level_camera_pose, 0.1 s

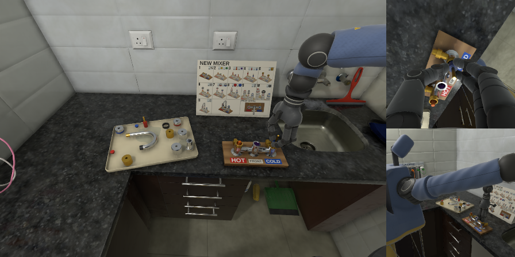R 344 520 467, -2 100 -8, 32 -7 -94, 5, tips 0 -13 175, 15 14 176, -15 14 177. Base. Head -6 44. Camera 619, 0 69 72, 100 0 0
R586630367498600492532493406005t500500500i500500500m500500500 B500500500 E500500

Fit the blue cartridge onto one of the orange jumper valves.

R586634366498600492533493406000t500531483i500477490m500475489 E501500
